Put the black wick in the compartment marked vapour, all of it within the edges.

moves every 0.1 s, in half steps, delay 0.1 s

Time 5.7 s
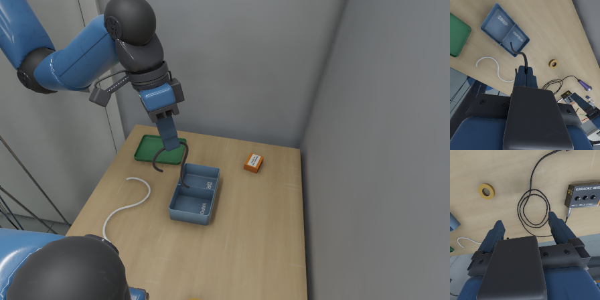C542 R478615271500600500481500402094e403576293 L482599357523597488539479410005e408584396

hold
hold
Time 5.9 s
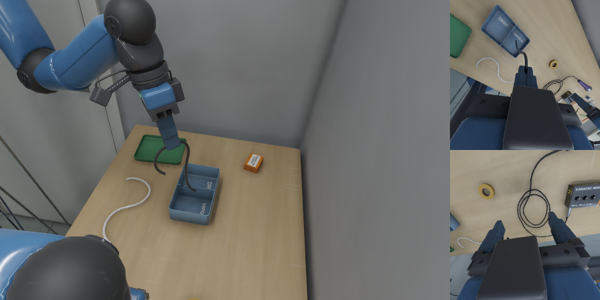C542 R478615271500600500481500402094e403576293 L482599358524596488539479410005e408584397

hold
hold
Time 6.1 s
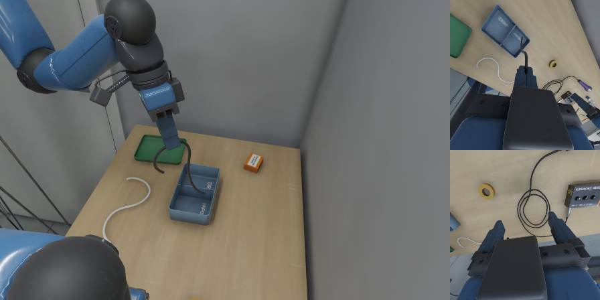C542 R478615271500600500481500402094e403576293 L482599358524596488539479410005e408584397

hold
hold
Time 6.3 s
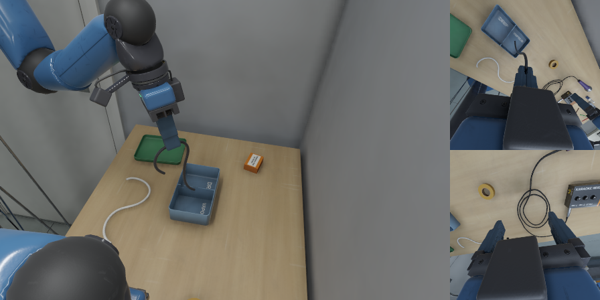C542 R478615271500600500481500402094e403576293 L482599358524596488539479410005e408584397

hold
hold
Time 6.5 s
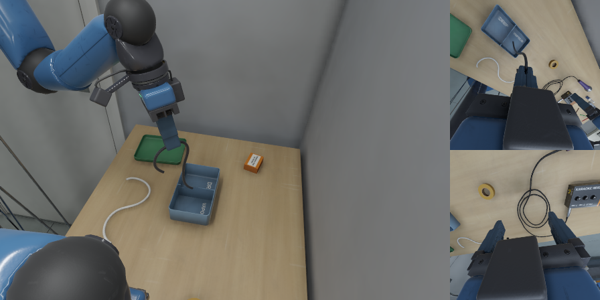C542 R478615271500600500481500402094e403576293 L482599358524596488539479410005e408584397

hold
hold
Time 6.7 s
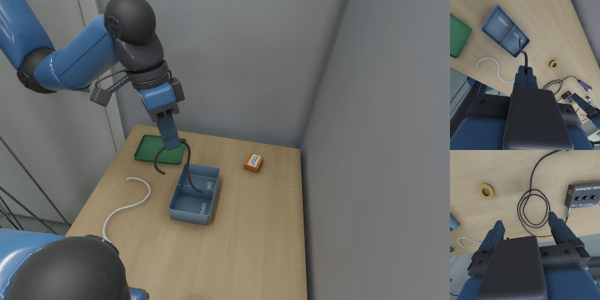C542 R478615271500600500481500402094e403576293 L482599358524596488539479410005e408584397

hold
hold
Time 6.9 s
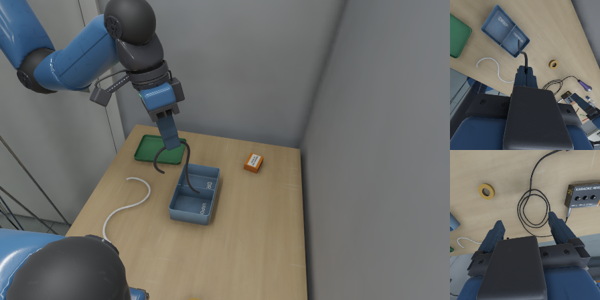C542 R478615271500600500481500402094e403576293 L482599358524596488539479410005e408584397

hold
hold
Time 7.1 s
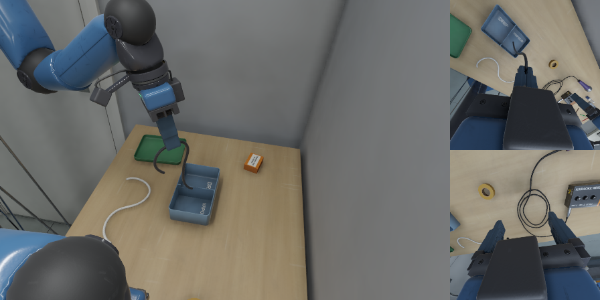C542 R478615271500600500481500402094e403576293 L482599358524596488539479410005e408584397

hold
hold
